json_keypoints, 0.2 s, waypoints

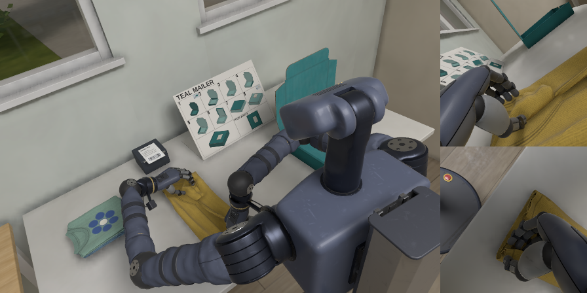R 281 104 31, 6 -50 -87, -10 86 -50, 19, tips 15 33 123, 21 66 124, 4 68 124, -13 66 121, -28 68 109. L 579 207 40, 7 -50 -87, -10 86 -50, 33, tips 15 -23 124, 21 -71 125, 4 -71 125, -13 -70 122, -28 -73 109. Base. Camera -267 367 902, 72 -28 -63, -46 -88 -14
{"right": {"points": [273.8, 163.9, 135.4, 283.4, 87.4, 41.3, 279.5, 121.2, 21.7], "thumb": [15.4, 32.8, 122.5], "index": [20.9, 66.4, 124.4], "middle": [4.0, 67.8, 124.3], "ring": [-12.6, 65.8, 121.3], "little": [-27.8, 67.7, 109.2]}, "left": {"points": [570.7, 266.2, 144.0, 576.2, 229.2, 26.9, 581.4, 183.9, 53.3], "thumb": [15.1, -22.9, 124.2], "index": [20.8, -70.5, 125.1], "middle": [3.7, -70.8, 125.2], "ring": [-12.5, -70.3, 121.8], "little": [-27.7, -73.0, 109.0]}, "base": [0.0, 0.0, 0.000]}

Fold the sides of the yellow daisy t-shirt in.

{"right": {"points": [273.5, 164.1, 135.1, 283.3, 87.3, 41.3, 279.4, 121.4, 21.4], "thumb": [15.5, 31.3, 123.4], "index": [21.0, 66.4, 125.4], "middle": [3.9, 67.4, 124.1], "ring": [-12.6, 64.0, 121.3], "little": [-27.8, 66.1, 109.2]}, "left": {"points": [571.6, 265.7, 144.6, 576.1, 229.2, 27.3, 581.6, 183.5, 53.7], "thumb": [15.1, -23.1, 124.3], "index": [20.8, -71.2, 125.1], "middle": [4.5, -71.5, 124.4], "ring": [-12.5, -70.5, 121.9], "little": [-27.2, -72.5, 109.5]}}
